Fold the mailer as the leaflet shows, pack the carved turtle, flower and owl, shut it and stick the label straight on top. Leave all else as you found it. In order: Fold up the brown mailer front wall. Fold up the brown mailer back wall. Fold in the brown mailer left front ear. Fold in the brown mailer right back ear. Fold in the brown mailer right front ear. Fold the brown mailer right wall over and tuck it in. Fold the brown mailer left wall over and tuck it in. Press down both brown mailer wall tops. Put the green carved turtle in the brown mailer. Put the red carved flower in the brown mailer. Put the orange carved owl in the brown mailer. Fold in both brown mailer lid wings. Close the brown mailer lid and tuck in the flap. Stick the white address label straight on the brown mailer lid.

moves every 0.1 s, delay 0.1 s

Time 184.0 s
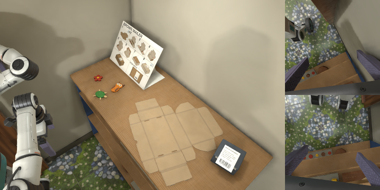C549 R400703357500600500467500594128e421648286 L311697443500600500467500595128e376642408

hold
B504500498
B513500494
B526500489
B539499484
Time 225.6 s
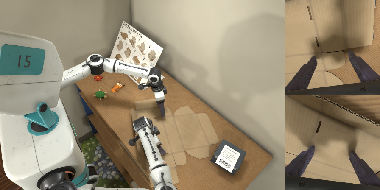C549 R522745376533593516456500590095e519677292 L530741430519598494478510597085e443668442

hold
hold
hold
L512508499500505500500
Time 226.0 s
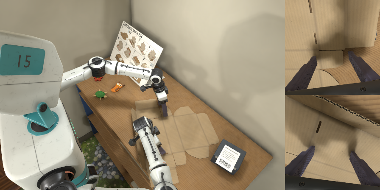C549 R522745376532593516456500590095e519677293 L531742431520598495475510596085e444668441

L520514497500509500500
L515511493500507501500
L508505492
L504505492
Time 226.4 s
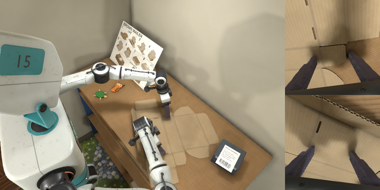C549 R522745376532593516456500590095e519677293 L536745430518598494482509598086e450671433

L504504491
L503501492
L503497494
L502491495e498492503
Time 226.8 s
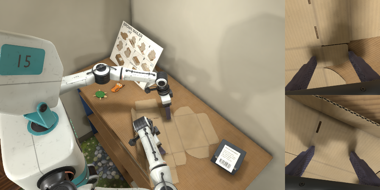C549 R522745376532593516456500590095e519677292 L536745428518598495482509598086e450671432

L503486494e498489502
Re500501498 L503486492
L503487491
L503488489
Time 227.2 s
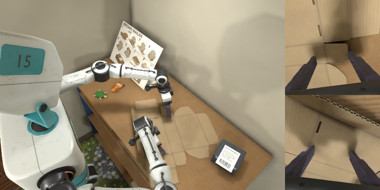C549 R522745376532593516456500590095e519676293 L537738427518598494483509598086e450667432

L503489488
L503490486
L503493487
L501503499
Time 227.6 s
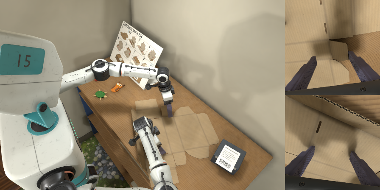C549 R522745376532593516456500590095e519676293 L537733423518598495483509598086e450664431

L499514511
L498525517
L499529516
L500521510
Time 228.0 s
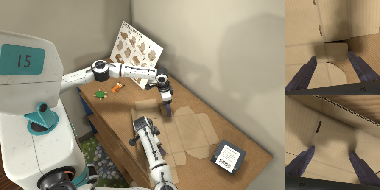C549 R522745376532593516456500590095e519676293 L536742429518598493483510598085e449669433

L501508504
hold
hold
L502501495
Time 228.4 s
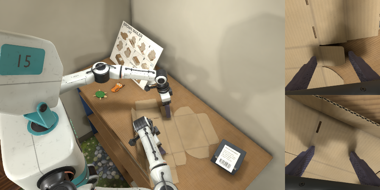C549 R522745376532593516456500590095e519676293 L536743430519598493483510598085e449670433

L503501490
L504497489
L503491493
L503489492
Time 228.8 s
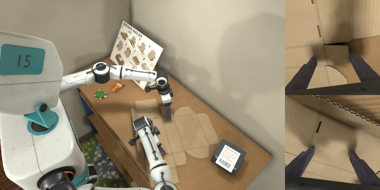C549 R522745376532593516456500590095e519676293 L537741426519598494483510598085e450669432

R499514496499499502500 L502489492500500500481
L502490492501500500500
L502491493503500501460
L502495493504500501500
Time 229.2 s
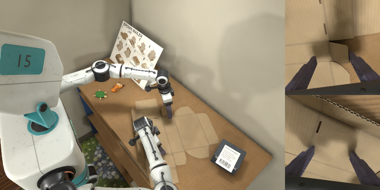C549 R522745376532593516456500590095e519676293 L537736424518598496482507598071e451666431

L503500491504501501460
L503505491504501501476
L503507492504500501479e504497490
L504505501
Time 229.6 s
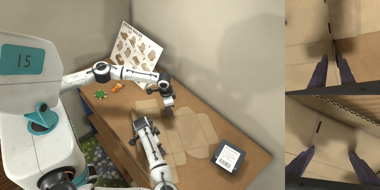C549 R522745376532593516456500590095e519676293 L538737420517599502483501599010e453665427

L506501508501500500500
L505501508
hold
hold
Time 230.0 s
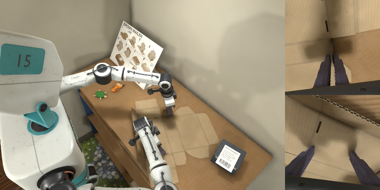C549 R522745376532593516456500590095e519676293 L539737422517598503483500599010e453665426

L501501500500500500491
hold
hold
hold
hold
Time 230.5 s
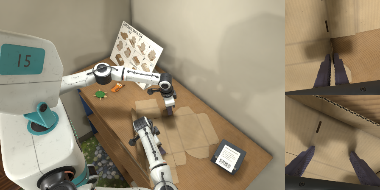C549 R522745376532593516456500590095e519676293 L539737422517598503483500599004e453665426

hold
L502501500500500499500
L500499501501500494500
L499498500502500489500
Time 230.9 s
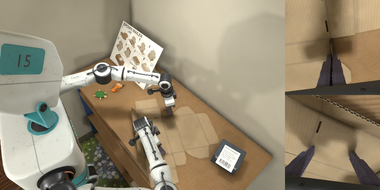C549 R522745376532593516456500590095e519676293 L539737422518598504482500598002e451664430

L497498500502501485500
L496497500502501483500
L495497500502501482500
L495498500503501482500e475491527
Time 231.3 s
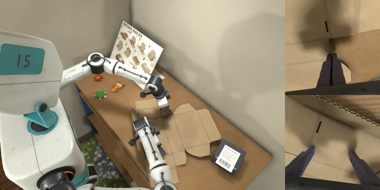C549 R522745376532593516456500590095e519676292 L537735422540591508482500598002e440660446

L494498500503500483500
L494499500503501483500
L493500500502501483500
L493500500502501483500
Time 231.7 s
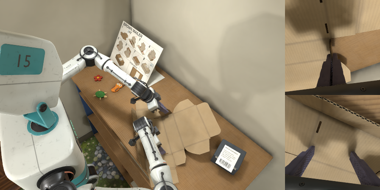C549 R522745376532593516456500590095e519676293 L534733421563577512482500598002e430660454

L493501499503501483500
L493501499503500484500e485522512
Re499507497 L493502499503500484500e485525510
L493502499503501483500e484530508
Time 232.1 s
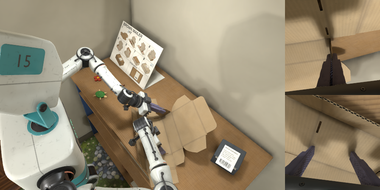C549 R522745376532593516456500590095e519677292 L530732421581557515482500598002e423670460

L493503499503501483500e484532506
L493503499502500484500e486532503
L495503499502500488500e490524501
L498503500
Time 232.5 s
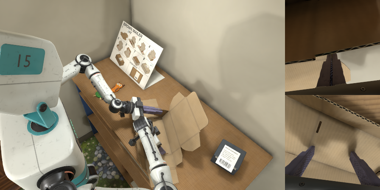C549 R522745376532593516456500590095e519677292 L526732420593533516483500599002e417683461

hold
L501502500500500500500
hold
hold
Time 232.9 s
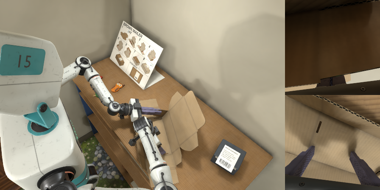C549 R522745376532593516456500590095e519677292 L526732420594531516483500599002e417684461

hold
R500493494501497502495
R500474490504494502483
R503465488510490501500e499483457
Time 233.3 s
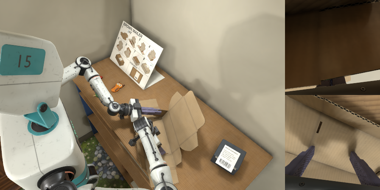C549 R522743374530594517454498589095e520675288 L526732420594531516483500599002e417684461

R501472485512487502474e494490447
R502476484512486502500e490495445
R502479484512486501492
R502482483513487501500
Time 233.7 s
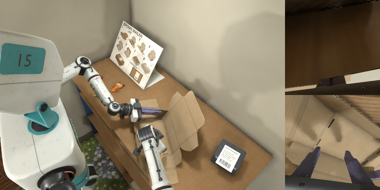C549 R522730367523589539438483577058e516672264 L526732420594531516483500599002e417684461

R504486482513487502496
R505492480512486502500
R507494479512486501496
R507495478512487501500
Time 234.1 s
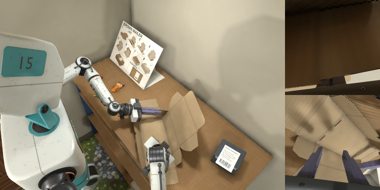C549 R524724359511580558425468558049e505673243 L526732420594531516483500599002e417684461

R507495478513487501496e474495470
R507495478513486501500e477496476
R507495477512486501496
R507496478512486501500
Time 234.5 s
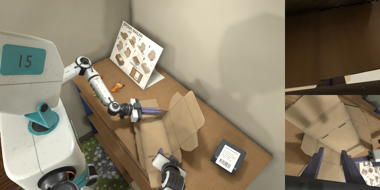C549 R528722349497568574417457535041e496672232 L526732420594531516483500599002e417684461

R509495481513486500500
R518499490513486500500
R528503500513486501500
R536508510512487501500
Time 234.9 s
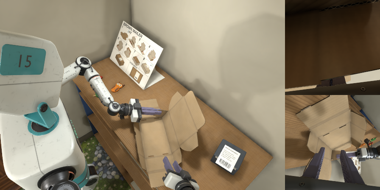C549 R535721343480553583413452509041e498676235 L526732420594531516483500599002e417684461

R539510516511489500500
R531513522508491500500
R521515528506494500500e521525547
R508516530503497500500e511523535
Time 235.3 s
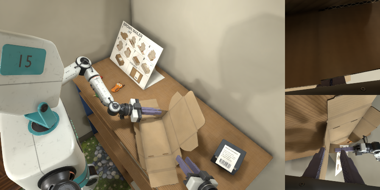C549 R548725351465539585414451487041e510687256 L526732420594531516483500599002e417684461

R496516529501499500500
R491514528
R490514527
R489514527
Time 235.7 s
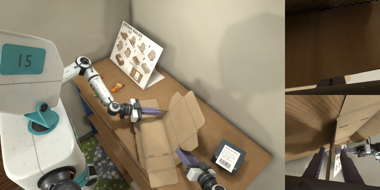C549 R546731363463537585414451484041e511693264 L526732420594531516483500599002e417684461

R490514527
R493509519
hold
hold
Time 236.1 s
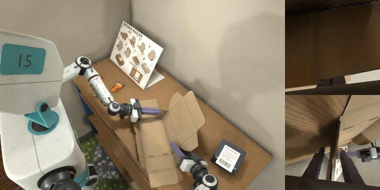C549 R542736373463537585414451485041e511696267 L526732420594531516483500599002e417684461

R501500499500500500460
hold
hold
hold
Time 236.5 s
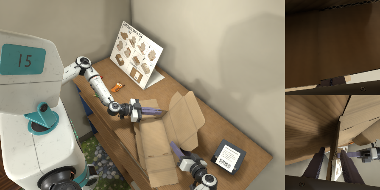C549 R543736372463537585414451485041e511696267 L526732420594531516483500599002e417684461

hold
hold
hold
hold
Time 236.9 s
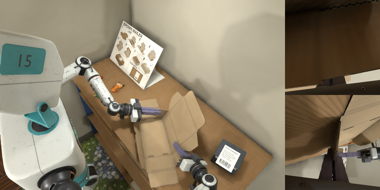C549 R543736372464537585414451485003e511696267 L526732420594531516483500599002e417684461

R500501500500500500500
hold
hold
L500502501500500500528
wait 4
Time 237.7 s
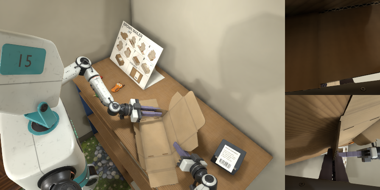C549 R543736372464537585414450485003e511696267 L526733420594531516483500599030e416684461

hold
L500500500500500501504
R498500500501500494500 L498502498498500506500
R495500500502500487500 L495504496495501512504
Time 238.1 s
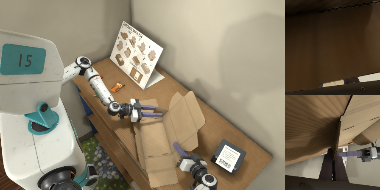C549 R542736372465538586413453485003e511696266 L526733420592535516483501599034e417682461

R493501499502500483500e494495479 L492504495493502516500
R493502499502500483500e494495480 L491504495492503517503
R493503499502499483500 L491505495493503518500
R493504499502499483500 L491505494493502518504
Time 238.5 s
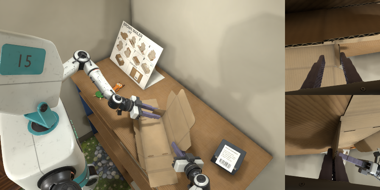C549 R540735372475542587404476484003e508694257 L522735417582557507486508599041e417671463

R493505499502499484500e496500491 L491505493493502518500e507468496
R493505499502499484500e492499485 L491505494493502518500e507469495
R495505499502500488500 L494503493493502517500e511472491
L497501490492502517500
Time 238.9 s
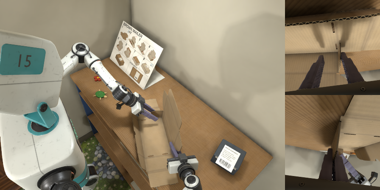C549 R537734372484543589401498483003e506693251 L518737414565576498486515598045e421659461

L500500489493502517500
L502500490493501517500
L503500489493501516500
L504499487494502514500
